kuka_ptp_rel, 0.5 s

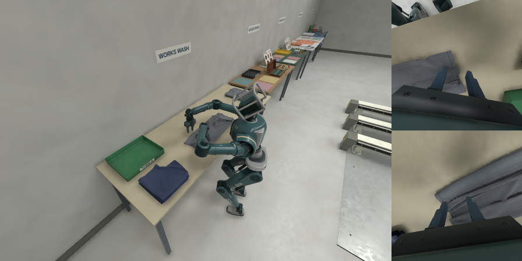R joints 93 13 -89 69 -89 93 -96, 546 -48 122, 2 -2 -100, -47 -88 1, 44. L joints 110 38 -105 121 -84 74 34, 390 100 124, 12 -8 -99, 73 69 4, 43. Torso joints 321. Base. Camera 92 1102 1110, 26 -74 -62, -95 -31 -2

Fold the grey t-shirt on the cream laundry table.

R: PTP_REL {A1 -3.69, A2 -8.96, A3 -2.20, A4 -10.38, A5 -2.93, A6 -4.39, A7 -6.65}
L: PTP_REL {A1 -4.18, A2 -4.80, A3 -4.07, A4 2.68, A5 -12.43, A6 -4.95, A7 28.42}
